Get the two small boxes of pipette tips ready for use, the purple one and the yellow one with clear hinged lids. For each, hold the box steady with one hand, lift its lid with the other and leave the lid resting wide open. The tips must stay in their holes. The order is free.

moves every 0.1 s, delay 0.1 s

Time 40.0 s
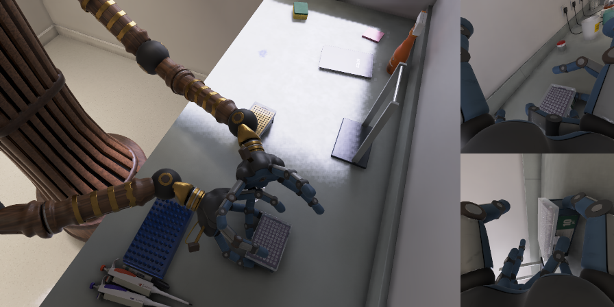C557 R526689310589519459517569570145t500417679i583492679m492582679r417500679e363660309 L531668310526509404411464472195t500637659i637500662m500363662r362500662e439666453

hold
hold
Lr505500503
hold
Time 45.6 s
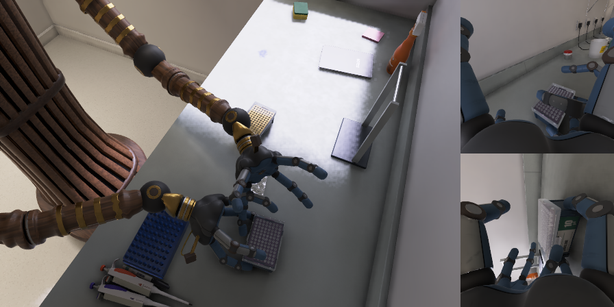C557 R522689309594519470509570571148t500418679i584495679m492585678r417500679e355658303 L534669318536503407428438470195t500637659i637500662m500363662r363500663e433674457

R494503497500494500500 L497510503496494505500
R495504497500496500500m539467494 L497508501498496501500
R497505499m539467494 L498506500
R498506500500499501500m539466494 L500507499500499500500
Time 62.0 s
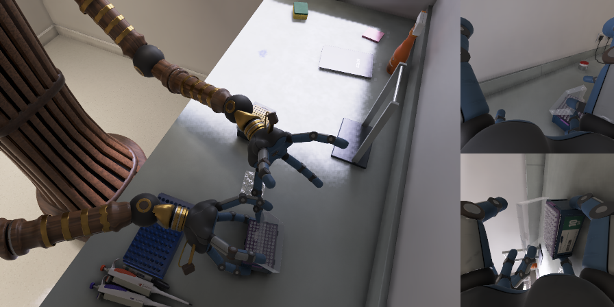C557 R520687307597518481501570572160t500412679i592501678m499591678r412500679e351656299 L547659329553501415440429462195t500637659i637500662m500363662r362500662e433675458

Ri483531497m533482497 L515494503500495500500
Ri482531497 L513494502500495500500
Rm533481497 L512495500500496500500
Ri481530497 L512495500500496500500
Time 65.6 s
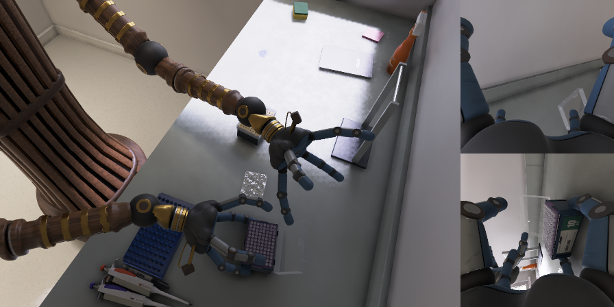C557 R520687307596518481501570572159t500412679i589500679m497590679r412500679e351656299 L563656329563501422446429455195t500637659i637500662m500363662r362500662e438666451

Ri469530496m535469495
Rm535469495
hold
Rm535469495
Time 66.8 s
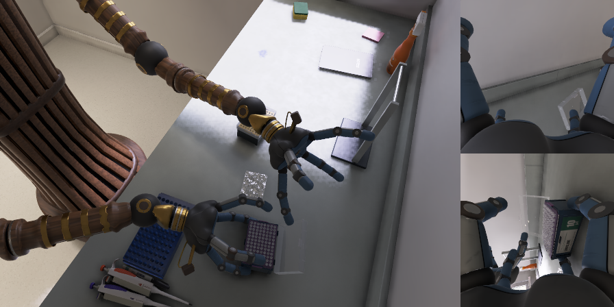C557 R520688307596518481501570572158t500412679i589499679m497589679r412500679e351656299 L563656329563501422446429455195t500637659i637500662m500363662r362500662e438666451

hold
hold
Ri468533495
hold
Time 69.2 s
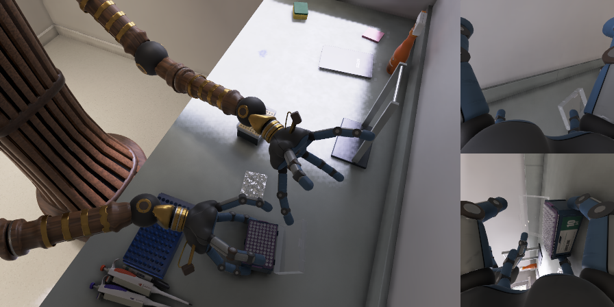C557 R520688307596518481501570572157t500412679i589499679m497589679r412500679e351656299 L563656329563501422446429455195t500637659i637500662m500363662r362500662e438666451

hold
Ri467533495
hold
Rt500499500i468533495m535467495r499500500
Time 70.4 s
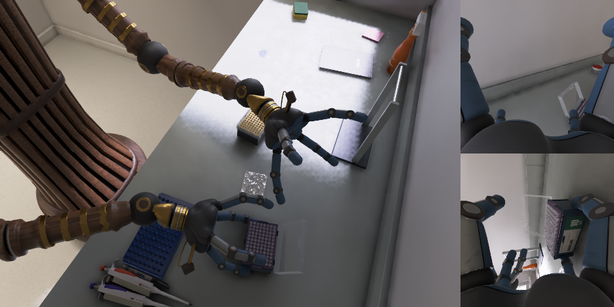C557 R520686307596519481501570572168t500406679i594503679m502594679r407500679e351654298 L558652342558502419443429458195t500637659i637500662m500363662r362500662e436674462

R499498501t500496500i476527500m529476500r494500500 L492491550500507499500
R499499501t500497500i473526499m527474499r498500500 L494493553500507500500
R499498501t500495500i477526501m527478501r494500500 L495495549499506500500
Rt500495499i480525501m526480501r493500499 L497496543499505500500
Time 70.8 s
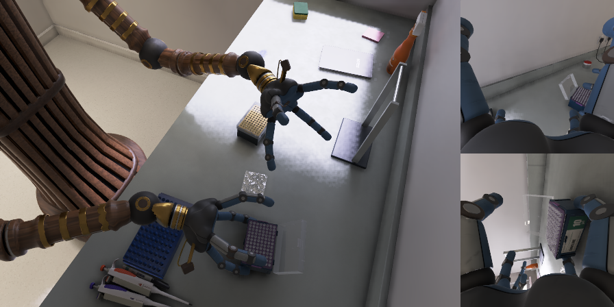C557 R520685307596518481501569572176t500402679i598506679m506597679r403500679e351654298 L555649364550502413439430463195t500637659i637500662m500363662r362500662e434680476

R499499501t500496500i480525502m526481502r494500500 L497497534500504500500
Ri479520503m525480501r497500500 L498497525500503500500
Ri479518502m520480501 L499499515
Ri478516502m518480501 L500499506500501500500
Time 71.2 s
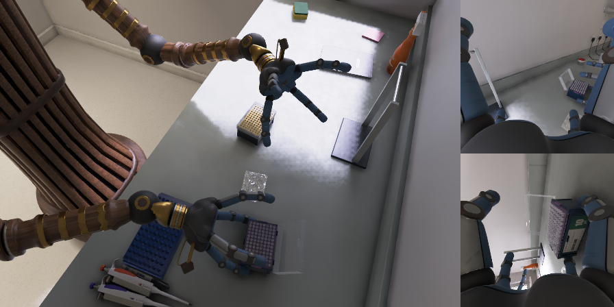C557 R520684307596519481501569572185t500396679i602509680m509601680r396500679e351653297 L554648379545502411437429467195t500637659i637500662m500363662r362500662e433682484

Ri479515502m516481501 L500499501500501500500
Ri479514502m515482501
Ri480513502m514483501
R500500501i481512502m513484501 L499499501
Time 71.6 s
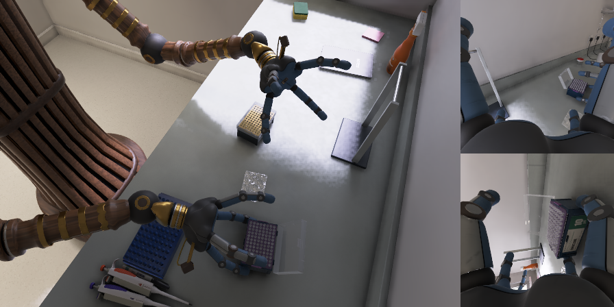C557 R520684307596519481501569572184t500396679i601508680m508600680r396500679e351653297 L554648380544502410437429468195t500637659i637500662m500363662r362500662e433682484

Ri482511502m516485501
Ri482514502m515486501
Ri483513502m514486501
Ri484512501m510487501
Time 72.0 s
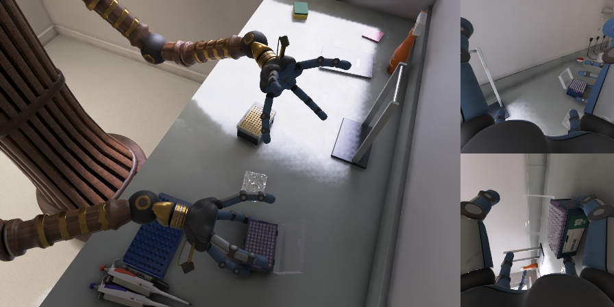C557 R520684307596519481501569572184t500396679i601507680m508600680r396500679e352653297 L554648380544502410437429468195t500637659i637500662m500363662r362500662e433682485

Ri484511501m512488501
Ri485510502m511489501
Ri486509502m510489501
Ri487508502m510490501
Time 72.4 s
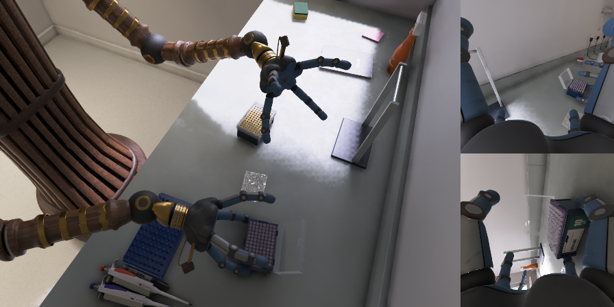C557 R520684307596519481501569572184t500396679i600507679m507600680r396500679e352653297 L554648380544502410437429468195t500637659i637500662m500363662r362500662e433682485

Rm509491501
Ri488507502m508492501
Ri489506502m507492501
Ri489505502m506493501
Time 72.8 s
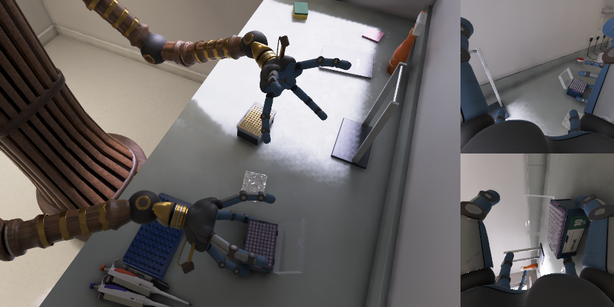C557 R520684307596519481501569572184t500396679i601507679m507600680r396500679e352653297 L554648380544502410437429468195t500637659i637500662m500363662r362500662e433682485

Ri490504502m505494501
Ri491503502m505495501
Ri492503502m504495501
Ri492502502m503496501
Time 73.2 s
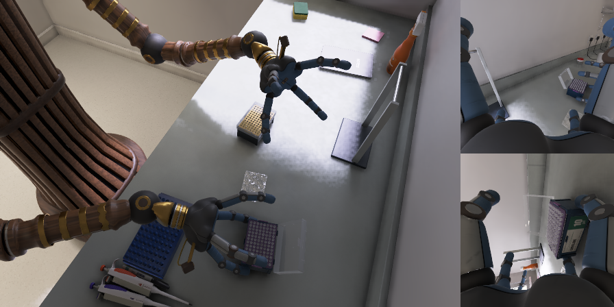C557 R520684307596519481501569572184t500396679i600506680m506600680r396500679e352653297 L554648380544502410437429468195t500637659i637500662m500363662r362500662e433682485

Ri494501502m502497501
Ri495500501m501498501
Ri496499501m500498501
Ri497498501m500498501
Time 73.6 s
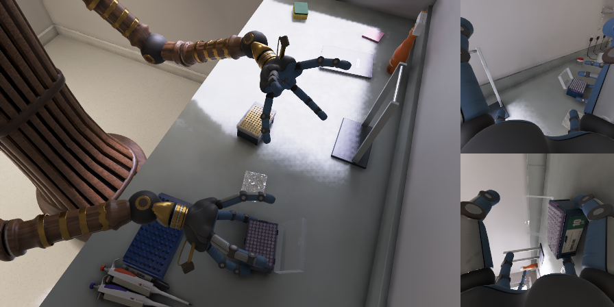C557 R520684307596519481501569572185t500396679i599504680m505601680r396500679e352653297 L554648380544502410437429468195t500637659i637500662m500363662r362500662e433682485

Ri499498500m499499500
Ri500498500m498500500
Ri502498500m497500500
Ri503499499m497501499
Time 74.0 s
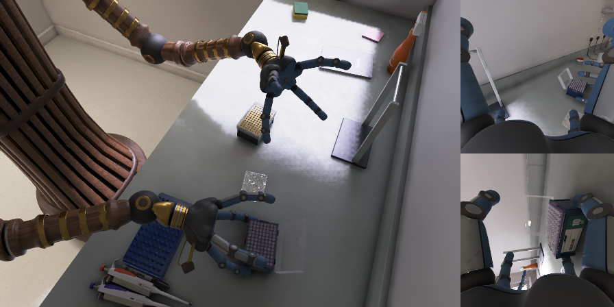C557 R520684307596519481501569572184t500396679i598502680m503600680r396500679e352653297 L554648380544502410437429468195t500637659i637500662m500363662r362500662e433682485

Ri504499499m498503499
Rt500497500i506499499m499506499r498500500 L499499505
R499497501 L499499515500501500500
R499496501i505500499m500504500r497500500 L498499527500503500500
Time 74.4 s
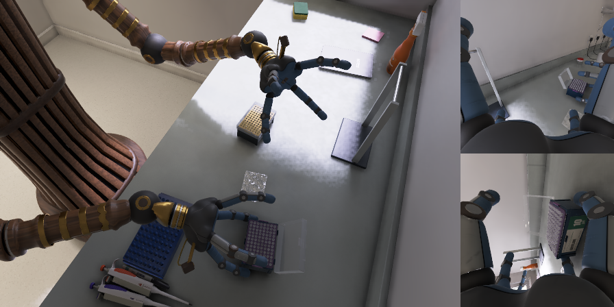C557 R520684307596519481501570572188t500395679i603500680m500603679r396500679e352653297 L554648381544502410437429468195t500637659i637500662m500363662r362500662e433682485

R499495501t500497500i504500500m500503500r497500500 L497499540500504500500
R499495501r497500500 L497500550500505500500e500501516
R499496501t500498500i502500500m500502500r498500500 L496501552500506500500
R499497501i501500500 L497501547500506500500
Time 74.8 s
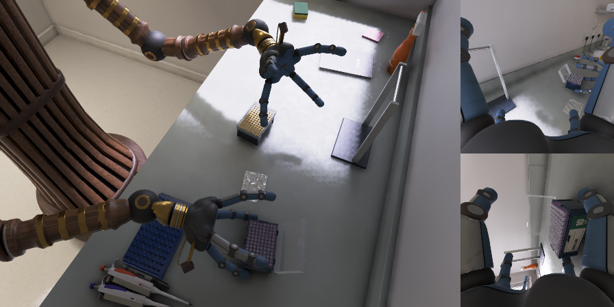C557 R520683307596519481501570572195t500391679i609500679m500609679r391500679e352652297 L553648397540502408436429471195t500637659i637500662m500363662r362500662e432684491

L498501537500505500500
R499498500 L498500524
L498500511500502500500
hold
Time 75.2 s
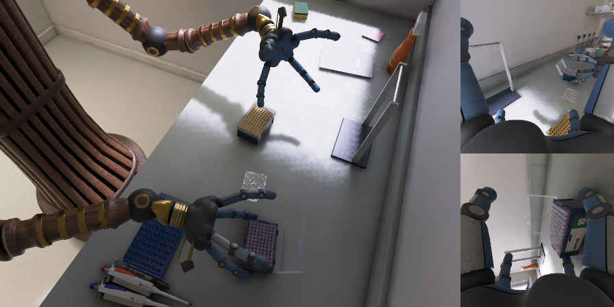C557 R520682307596519481501570572195t500390679i610500679m500610679r390500679e352651296 L552649413534502406434429475195t500637659i637500662m500363662r362500662e432684498

hold
hold
hold
R492498502 L498500509500501500500
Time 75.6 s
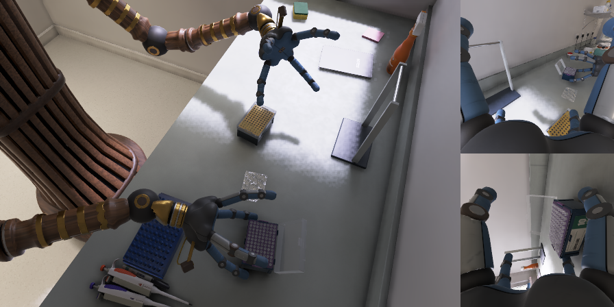C557 R520682307596519481501570572195t500390679i610500679m500610679r390500679e352651296 L552649414533502406434429476195t500637659i637500662m500363662r362500662e432684498

R484497503e491500496 L498501519500502500500
R476494506e484499493 L497502528500503500500
R470491509e480499491 L496503532500504500500
R465487516e477499491 L496505533500505500500
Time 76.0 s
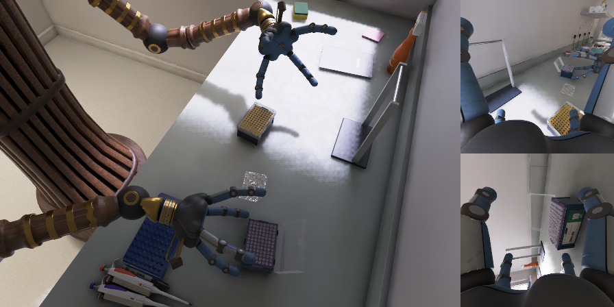C557 R514681308596519480501570572195t500390679i610500679m500610679r390500679e346651294 L552650421530502405433429478195t500637659i637500662m500363662r362500662e432683501

R463483522500501500500e478499492 L497506531500505500500
R467480530500503500500e487500496 L497507528500505500500
R474481538500504500500 L496509524500505500500
R482483544500504500500 L497509520500505500500
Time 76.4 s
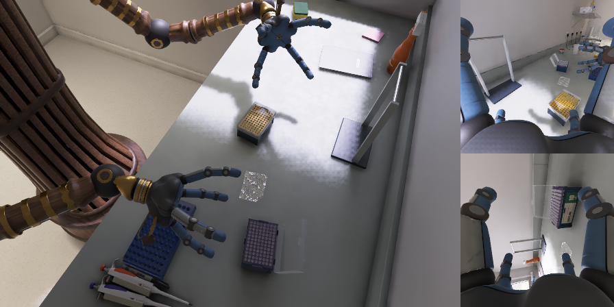C557 R497673320596519478503569572195t500390679i610500679m500610679r390500679e336651291 L550653436522501403431429483195t500637659i637500662m500363662r362500662e434682506

R487485547500505500500 L497509516501505500500
R491487549500505500500 L497509511501504500500
R495489550499505499500 L497509507500503500500
R497492551499506499500 L497507503500503500500
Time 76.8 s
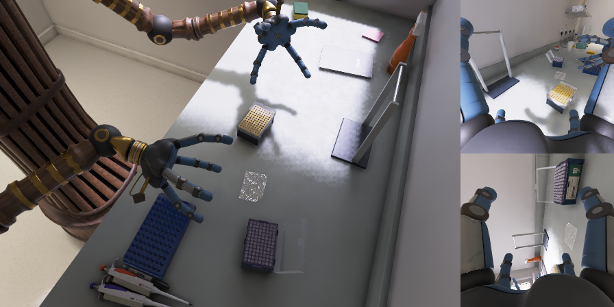C557 R492667340594519471508570571195t500390679i610500679m500610679r390500679e342656295 L549658442516501401430429488195t500637659i637500662m500363662r362500662e435680509

R499494551500506500500 L497505500500503500500
R501496551500505500500 L498504499
R503498551500505499500t500502500i498500500m500498500r502500500e541511536 L498503499501501500500
R504500550500505499500t500504501i494500502m500494502r506500502
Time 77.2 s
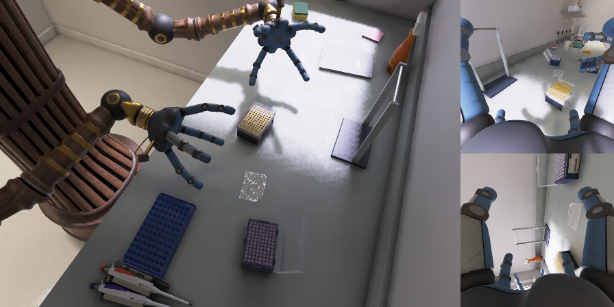C557 R493665360591519464513570570195t500390679i610500679m500610679r390500679e358663309 L549661443513501401430429490195t500637659i637500662m500363662r362500662e436679510

R504501550500505500500t500502500i498500500m500498500r502500500
R506502549500505500500t500503501i495500502m500495502r505500502
R507504549500505500500t500509503i486500504m500485504r515500504
R509505548500505499500t500502499i498500499m500498499r502500499
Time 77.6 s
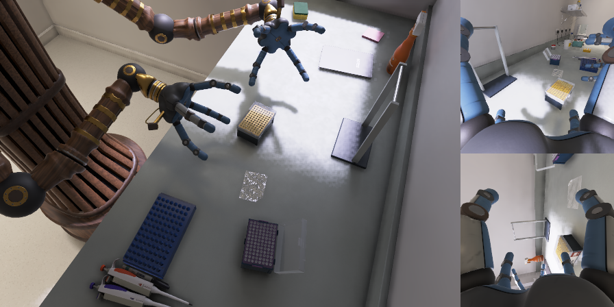C557 R496666385588519456519570569190t500395680i604500681m500604680r396500680e376667327 L548661443512502401430429490195t500637659i637500662m500363662r362500662e437679510

R510507548500504499500t500506501i491500502m500491502r509500502e532497546
R512509546500503500500t500496498i508500497m500507497r493500497
R514511544500503500500t500502500i497500500m500497500r504500500
R515513538500503500500t500497498i506500497m500506497r494500497
